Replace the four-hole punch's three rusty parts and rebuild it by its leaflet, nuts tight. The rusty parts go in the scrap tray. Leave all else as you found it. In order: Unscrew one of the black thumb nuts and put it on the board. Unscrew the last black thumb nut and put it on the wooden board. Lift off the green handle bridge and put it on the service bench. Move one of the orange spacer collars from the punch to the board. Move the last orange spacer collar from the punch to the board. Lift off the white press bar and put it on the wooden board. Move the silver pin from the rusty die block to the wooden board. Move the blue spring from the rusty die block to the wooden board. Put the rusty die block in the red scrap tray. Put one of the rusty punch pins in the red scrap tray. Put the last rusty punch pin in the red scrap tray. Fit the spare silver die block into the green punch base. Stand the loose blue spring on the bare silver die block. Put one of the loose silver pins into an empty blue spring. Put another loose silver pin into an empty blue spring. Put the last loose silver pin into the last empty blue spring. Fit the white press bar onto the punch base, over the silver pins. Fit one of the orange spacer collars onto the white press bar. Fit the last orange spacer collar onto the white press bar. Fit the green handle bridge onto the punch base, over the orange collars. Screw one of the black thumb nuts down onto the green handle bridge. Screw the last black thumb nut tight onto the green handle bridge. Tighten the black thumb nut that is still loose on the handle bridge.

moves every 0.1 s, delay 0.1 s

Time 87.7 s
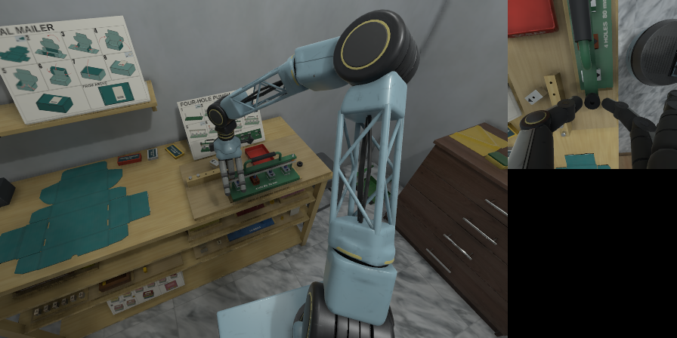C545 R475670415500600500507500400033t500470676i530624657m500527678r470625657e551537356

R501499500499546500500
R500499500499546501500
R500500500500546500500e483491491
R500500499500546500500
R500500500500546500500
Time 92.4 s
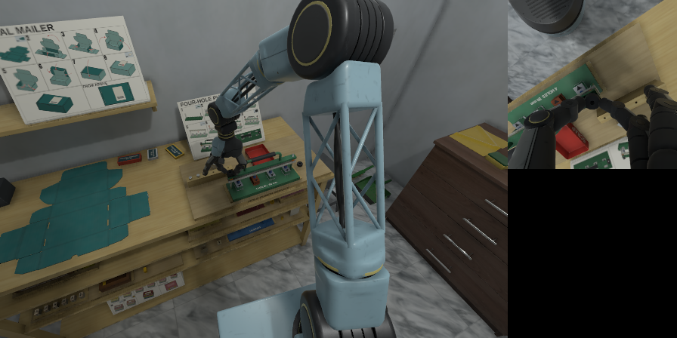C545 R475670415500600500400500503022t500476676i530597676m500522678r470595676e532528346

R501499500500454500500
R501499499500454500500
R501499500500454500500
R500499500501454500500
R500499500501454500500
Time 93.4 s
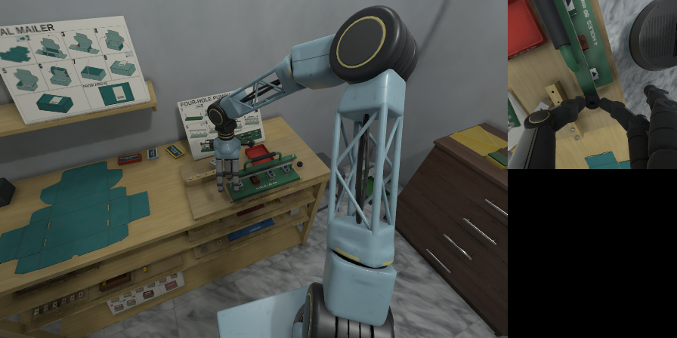C545 R475670415500600500518500402022t500476676i530597676m500521678r470594676e554538357

R500499500501454500500
R500499500501454500500
R500499500500460500500
R500499500500478500500
R500499501500493500500
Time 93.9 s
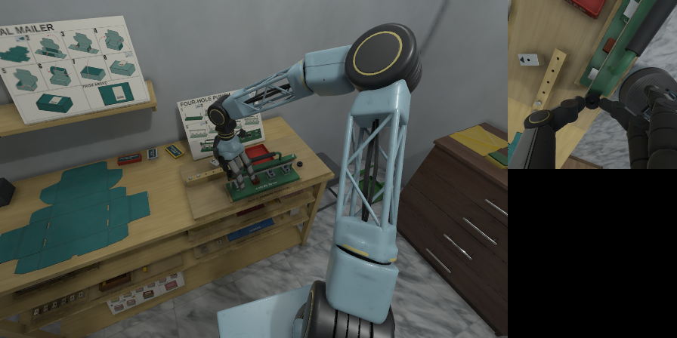C545 R475670415500600500579500439022t500476676i530597676m500521678r470594676e562545362

R500499500
hold
Rt500506498m500490496
R500499500500501500500t500501499m500498499
Rt500499500m500501500
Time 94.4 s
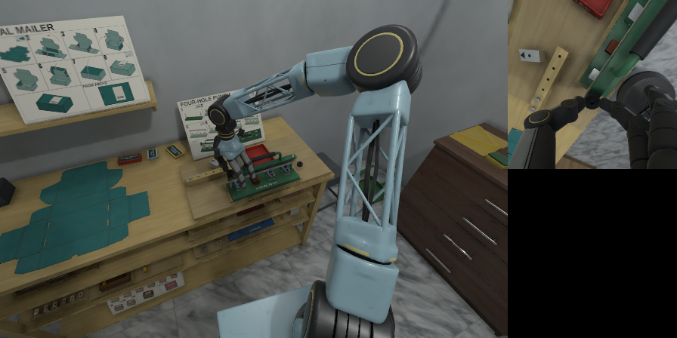C545 R475670415500600500580500440023t500476676i530597676m500522678r470594676e562545363

hold
Rt500499500m500501500
R500500500t500499500
Rt500496500m500504500
Rt500495500
Rt500497500i500505497m500504500r500506498
Ri500515491r500518491
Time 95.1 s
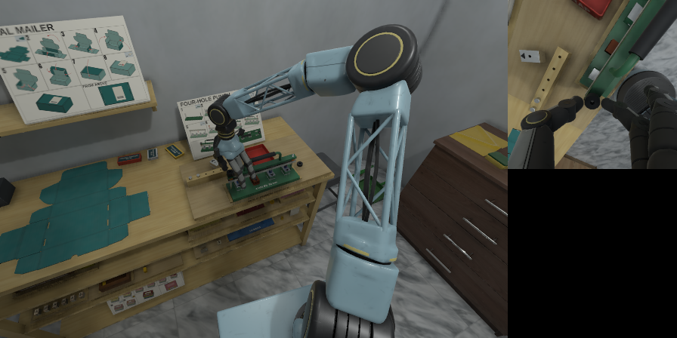C545 R475669415500600500580500440033t500471676i530598675m500527679r470596676e562545363

R500500500500501500500i500520487r500520489
R500500500500504500500m500500499r500516490
R500500500500511500500i500514490r500512491
R500500500500527500500i500509493r500510492
R500500500500540500500i500506495r500508493
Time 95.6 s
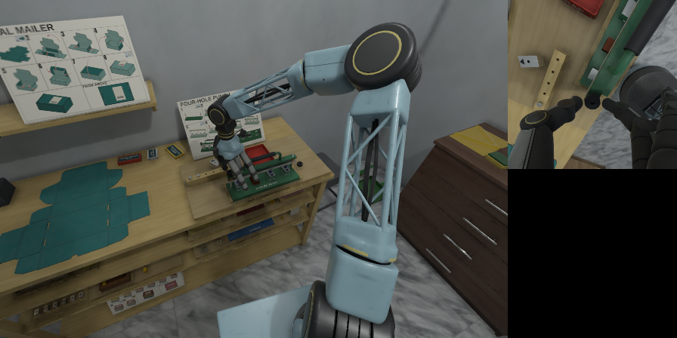C545 R475670415500600500565500424033t500471676i530622659m500528678r470620662e559543361

R499499499500545500500i500502498
R500499500500547500500i500504496e483486490
R501499500500547500500r500503497
R501500500499546500500r500504496
R500500500499546500500
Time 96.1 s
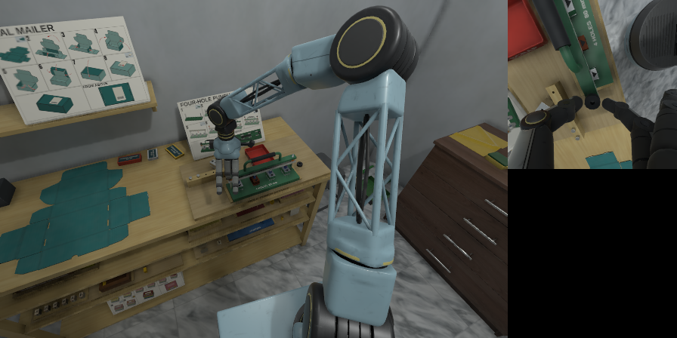C545 R475670415500600500482500402033t500471676i530622660m500528678r470622660e549535355

R500500500500546500500
R500500500500546500500
R500499500500546500500
R500499500500546500500
R500500499500546500500r500505496
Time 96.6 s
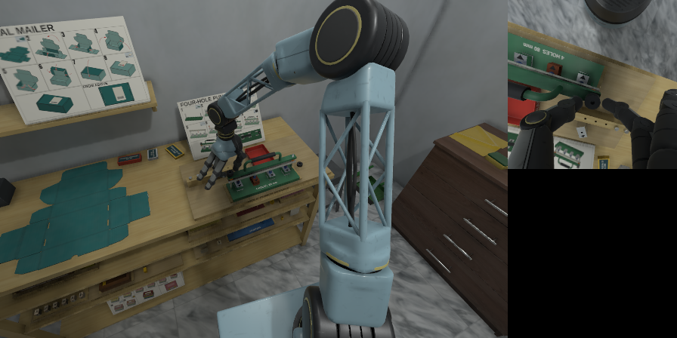C545 R475670415500600500412500453033t500471676i530622660m500528678r470622660e538530349

R500500500500546500500
R500500500500546500500r500503497
R500500500500546500500
R500499500500546500500
R500500500500546500500
